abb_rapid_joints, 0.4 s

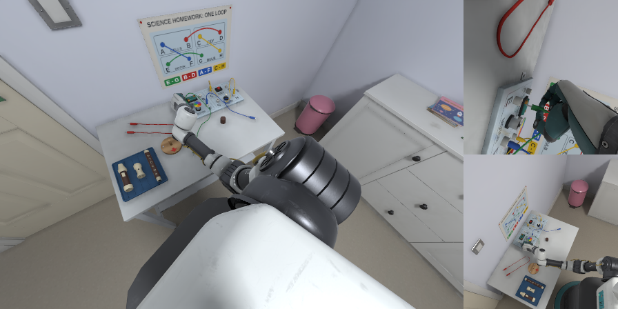R joints 22 11 76 -39 -37 -20, 607 -430 73, 28 -85 -44, 95 32 -1, 1, tips 18 34 107, 19 55 108, 6 45 62, -10 43 56, -22 42 51. Torso joints 278. Base. Head -52 57. Camera 77 -59 639, 26 -43 -87, -78 -62 7
MoveAbsJ [21.6,10.6,76.3,-38.9,-37.0,-20.3], vmax, fine, tool0;
g_MoveTo 0.7;
Set_thumb [17.7,34.2,106.6];
Set_index [18.6,54.9,108.5];
Set_middle [6.1,44.8,62.4];
Set_ring [-10.5,42.8,55.9];
Set_little [-22.0,42.0,50.7];
Set_torso [278.0];
Set_base [0.0,0.0,0.0];
Set_head [-51.9,56.8];

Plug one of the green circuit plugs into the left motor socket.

MoveAbsJ [21.6,10.7,76.0,-39.0,-36.7,-19.9], vmax, fine, tool0;
g_MoveTo 0.0;
Set_thumb [17.8,40.3,104.4];
Set_index [19.6,47.9,104.5];
Set_middle [6.1,44.6,62.6];
Set_ring [-10.7,43.1,55.8];
Set_little [-21.4,41.2,50.9];
Set_base [0.0,-0.1,0.0];
Set_head [-51.7,56.8];
